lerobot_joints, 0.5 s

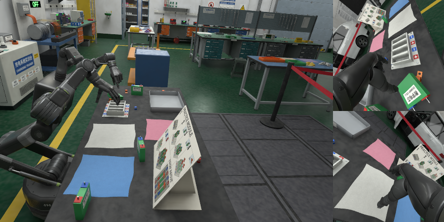R joints 145 61 -81 121 -85 98 -119, 447 -233 1005, 0 0 -100, 100 0 0, 96, tips 15 -12 123, 21 106 124, 4 106 125, -13 107 122, -28 104 102. L joints 138 76 -87 123 116 -72 -14, 426 233 939, 15 2 -99, -45 89 -5, 56, tips 15 2 125, 15 -95 126, 6 -43 74, -10 -40 66, -21 -39 60. Torso joints 101. Base. Camera 675 -1367 1513, 9 90 -44, 100 -6 8
{"right_j1.pos": 144.6, "right_j2.pos": 60.6, "right_j3.pos": -80.6, "right_j4.pos": 120.7, "right_j5.pos": -85.0, "right_j6.pos": 98.1, "right_j7.pos": -119.4, "right_grip.pos": 100, "right_thumb_x.pos": 14.9, "right_thumb_y.pos": -12.0, "right_thumb_z.pos": 123.1, "right_index_x.pos": 21.1, "right_index_y.pos": 105.6, "right_index_z.pos": 124.2, "right_middle_x.pos": 3.9, "right_middle_y.pos": 106.3, "right_middle_z.pos": 125.3, "right_ring_x.pos": -12.6, "right_ring_y.pos": 106.7, "right_ring_z.pos": 121.6, "right_little_x.pos": -28.2, "right_little_y.pos": 104.3, "right_little_z.pos": 102.2, "left_j1.pos": 138.2, "left_j2.pos": 76.5, "left_j3.pos": -87.4, "left_j4.pos": 123.4, "left_j5.pos": 116.2, "left_j6.pos": -71.6, "left_j7.pos": -13.9, "left_grip.pos": 58, "left_thumb_x.pos": 15.2, "left_thumb_y.pos": 1.8, "left_thumb_z.pos": 124.8, "left_index_x.pos": 14.9, "left_index_y.pos": -94.6, "left_index_z.pos": 125.6, "left_middle_x.pos": 6.1, "left_middle_y.pos": -43.4, "left_middle_z.pos": 74.3, "left_ring_x.pos": -9.8, "left_ring_y.pos": -40.0, "left_ring_z.pos": 66.1, "left_little_x.pos": -21.2, "left_little_y.pos": -38.9, "left_little_z.pos": 59.8, "t1.pos": 101.5, "forward.pos": 0.0, "left.pos": 0.0, "turn_left.pos": 0.0}

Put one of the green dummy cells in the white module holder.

{"right_j1.pos": 144.6, "right_j2.pos": 60.5, "right_j3.pos": -80.6, "right_j4.pos": 120.7, "right_j5.pos": -85.1, "right_j6.pos": 98.1, "right_j7.pos": -119.4, "right_grip.pos": 100, "right_thumb_x.pos": 14.9, "right_thumb_y.pos": -12.0, "right_thumb_z.pos": 123.1, "right_index_x.pos": 21.1, "right_index_y.pos": 105.6, "right_index_z.pos": 124.3, "right_middle_x.pos": 3.9, "right_middle_y.pos": 106.3, "right_middle_z.pos": 125.3, "right_ring_x.pos": -12.6, "right_ring_y.pos": 106.7, "right_ring_z.pos": 121.6, "right_little_x.pos": -28.2, "right_little_y.pos": 104.3, "right_little_z.pos": 102.2, "left_j1.pos": 134.5, "left_j2.pos": 81.1, "left_j3.pos": -84.6, "left_j4.pos": 121.1, "left_j5.pos": 126.7, "left_j6.pos": -76.2, "left_j7.pos": -41.7, "left_grip.pos": 46, "left_thumb_x.pos": 15.3, "left_thumb_y.pos": -6.5, "left_thumb_z.pos": 124.3, "left_index_x.pos": 15.0, "left_index_y.pos": -86.2, "left_index_z.pos": 125.3, "left_middle_x.pos": 6.1, "left_middle_y.pos": -43.3, "left_middle_z.pos": 74.5, "left_ring_x.pos": -9.9, "left_ring_y.pos": -39.9, "left_ring_z.pos": 66.2, "left_little_x.pos": -20.8, "left_little_y.pos": -39.0, "left_little_z.pos": 59.9, "t1.pos": 101.5, "forward.pos": 0.0, "left.pos": 0.0, "turn_left.pos": 0.0}
